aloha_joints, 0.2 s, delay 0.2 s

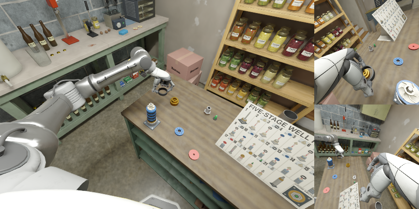R joints 109 96 -85 109 127 -63 10, 564 -339 548, -15 25 -96, 86 51 0, 38, tips 13 14 127, 17 88 129, 7 47 80, -11 43 71. L joints 47 44 -41 98 79 -69 -13, 656 143 181, -12 -5 -99, -45 90 1, 31, tips 14 -18 124, 16 -81 124, 7 -49 68, -11 -47 60. Torso joints 873. Base. Camera 131 20 708, 62 19 -76, 28 -96 0
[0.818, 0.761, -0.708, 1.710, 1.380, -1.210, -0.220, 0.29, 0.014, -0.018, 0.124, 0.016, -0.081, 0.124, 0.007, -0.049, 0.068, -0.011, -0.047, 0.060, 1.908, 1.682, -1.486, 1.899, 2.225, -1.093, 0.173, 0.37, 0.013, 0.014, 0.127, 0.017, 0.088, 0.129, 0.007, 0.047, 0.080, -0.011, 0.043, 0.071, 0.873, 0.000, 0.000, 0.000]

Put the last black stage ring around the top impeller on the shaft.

[0.699, 0.929, -0.627, 2.040, 1.410, -1.235, -0.066, 0.15, 0.014, -0.029, 0.123, 0.017, -0.072, 0.121, 0.007, -0.048, 0.068, -0.011, -0.047, 0.060, 1.908, 1.680, -1.487, 1.898, 2.224, -1.093, 0.173, 0.37, 0.013, 0.014, 0.127, 0.017, 0.088, 0.129, 0.007, 0.047, 0.080, -0.011, 0.044, 0.070, 0.873, 0.000, 0.000, 0.000]
